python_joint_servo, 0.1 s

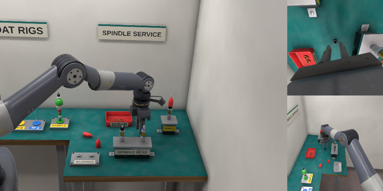R joints -14 70 35 0 75 17, 688 157 56, -1 0 -100, -5 -100 0, 29. Torso joints 490. Base. Camera 186 -1042 921, 34 81 -48, 93 -36 6
arm.servo_j([-0.244, 1.221, 0.615, 0.000, 1.315, 0.289])
arm.gripper.move(0.029)
torso.move(0.490)
base.move(0.000, 0.000, 0.000)

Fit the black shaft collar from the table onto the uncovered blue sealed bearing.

arm.servo_j([-0.243, 1.238, 0.624, 0.001, 1.287, 0.288])
